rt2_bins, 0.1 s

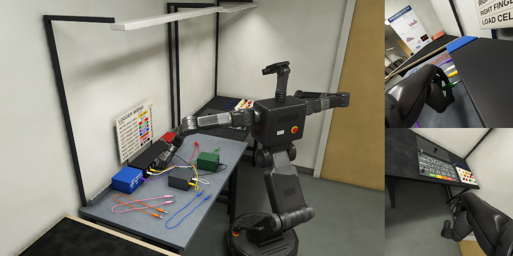R 399 -386 1000, 0 0 -100, 100 8 0, 16, tips 17 25 106, 17 69 107, 6 44 74, -10 40 66, -22 39 60. L 251 705 849, -7 39 -92, 66 -67 -34, 0, tips 18 -37 106, 19 -59 108, 6 -45 63, -10 -43 56, -22 -42 51. Base. Camera -1399 1127 1947, 84 -34 -43, -38 -93 -1

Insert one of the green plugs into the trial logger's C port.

0 128 128 128 128 128 128 211 128 128 128 128 128 128 128 128 128 128 128 128 128 128 128 129 130 128 128 128 128 255 128 128 128 128 128 128 128 128 128 128 128 128 128 128 128 128 128 128
